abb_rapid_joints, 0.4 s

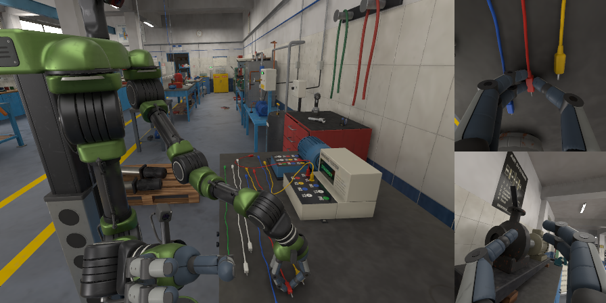R joints 69 -8 136 79 -49 0, 338 -611 1340, 43 -69 58, -90 -35 26, 40, tips 0 -29 145, 12 28 147, -12 28 146. L joints -52 46 49 -27 -65 -128, 541 -310 956, -3 -7 -100, 99 -12 -2, 6, tips 0 12 144, 12 -12 146, -12 -10 146. Torso joints 682. Base. Camera 364 -784 1531, 4 94 -35, 100 -5 -3
T_ROB_R: MoveAbsJ [69.5,-8.3,136.4,78.6,-49.4,-0.1], vmax, fine, tool0;
T_ROB_R: g_MoveTo 40.4;
T_ROB_R: Set_thumb [0.0,-29.4,145.1];
T_ROB_R: Set_index [11.5,28.2,146.7];
T_ROB_R: Set_middle [-11.5,28.0,146.3];
T_ROB_L: MoveAbsJ [-52.0,46.0,48.8,-26.6,-65.2,-128.2], vmax, fine, tool0;
T_ROB_L: g_MoveTo 6.0;
T_ROB_L: Set_thumb [0.0,12.0,143.8];
T_ROB_L: Set_index [11.5,-11.9,145.5];
T_ROB_L: Set_middle [-11.5,-10.2,146.5];
Set_torso [681.8];
Set_base [0.0,0.0,0.0];

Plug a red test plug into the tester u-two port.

T_ROB_R: MoveAbsJ [69.6,-8.4,136.6,78.7,-49.5,-0.1], vmax, fine, tool0;
T_ROB_R: g_MoveTo 40.5;
T_ROB_R: Set_thumb [0.0,-29.3,145.1];
T_ROB_R: Set_index [11.5,29.0,146.7];
T_ROB_R: Set_middle [-11.5,27.9,146.4];
T_ROB_L: MoveAbsJ [-53.3,34.4,73.2,-31.7,-62.2,-129.9], vmax, fine, tool0;
T_ROB_L: g_MoveTo 0.0;
T_ROB_L: Set_thumb [0.0,0.0,138.8];
T_ROB_L: Set_index [11.5,-1.9,141.6];
T_ROB_L: Set_middle [-11.5,1.8,141.5];
Set_base [0.0,0.1,0.0];
